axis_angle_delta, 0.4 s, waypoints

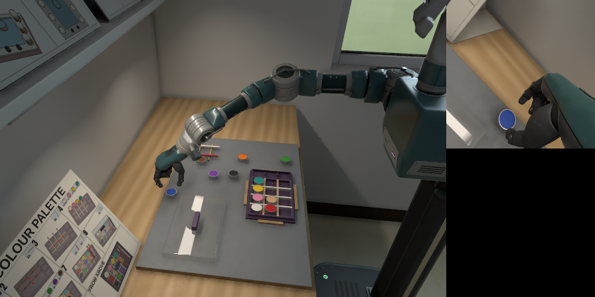R 750 24 68, 0 1 -100, 96 26 0, 29, tips 15 17 124, 15 77 125, 6 44 74, -10 40 66, -22 39 60. Base. Camera 475 836 798, 10 -81 -57, -99 -13 1

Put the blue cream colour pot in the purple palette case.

position: -0.1 0.1 -2.5; rotation: -0.89 -0.46 0.01 0.4; gripper: 2.4; thumb: 0.0 0.4 0.0; index: 0.1 -0.4 0.0; middle: 0.0 0.0 0.0; little: 0.0 0.0 0.0
base: 0.0 0.0 0.0
